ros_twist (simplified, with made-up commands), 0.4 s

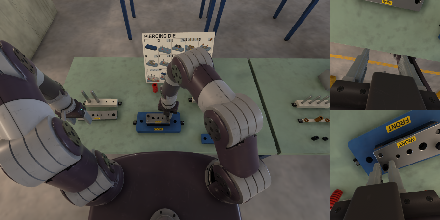R 409 -22 944, 0 0 -100, 24 97 0, 18. L 328 377 1054, -1 0 -100, 0 -100 0, 63. Base. Head -1 61. Camera 8 1 1729, 48 -1 -88, -1 -100 0

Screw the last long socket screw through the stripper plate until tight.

right_twist: {linear: {x: 0.000, y: 0.000, z: 0.000}, angular: {x: -0.01, y: 0.01, z: 0.37}}
right_gripper: {position: 0.000}
left_twist: {linear: {x: 0.000, y: 0.000, z: 0.000}, angular: {x: 0.00, y: 0.00, z: 0.00}}
left_gripper: {position: 0.063}
cmd_vel: {linear: {x: 0.000, y: 0.000}, angular: {z: 0.000}}
head: {pan: 0.00, tilt: 0.00}
